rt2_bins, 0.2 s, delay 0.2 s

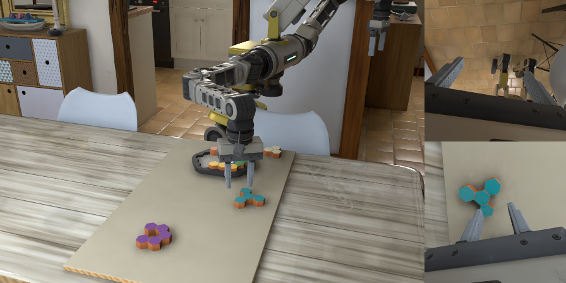R 283 -675 64, 0 0 -100, -75 -66 0, 45. L 361 252 249, 0 0 -100, -4 -100 0, 110. Base. Camera 807 -1586 645, -51 76 -40, 83 55 -1

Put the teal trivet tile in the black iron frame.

0 147 138 128 128 128 136 150 128 127 128 128 128 128 0 128 128 121
